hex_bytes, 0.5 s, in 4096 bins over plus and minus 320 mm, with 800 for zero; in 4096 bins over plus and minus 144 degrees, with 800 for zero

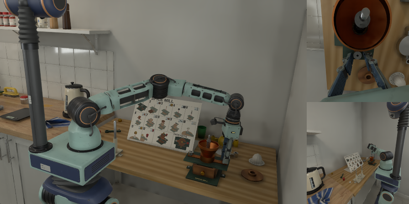R 360 600 1091, -6 100 4, 7 -3 100, 33. Base. Camera 706, 1 29 96, 100 -3 0

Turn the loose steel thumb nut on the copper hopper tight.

7FF8037B77F181C67DC1E800800800
